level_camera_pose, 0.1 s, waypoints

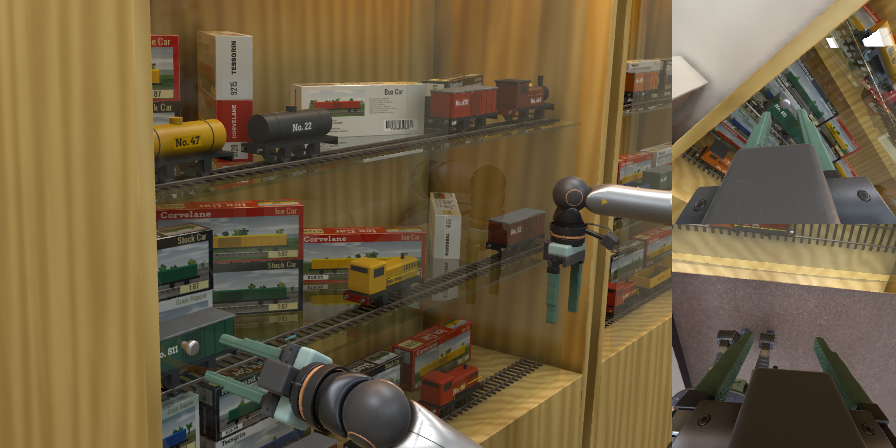R 442 556 1695, 0 100 0, 63 0 77, 80. L -123 397 1011, -74 2 67, 35 -84 41, 33. Camera 1647, 0 23 97, 100 -2 0
R610639674500600500563500577080 L469599503426502567535416541033

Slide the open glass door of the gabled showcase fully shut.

done
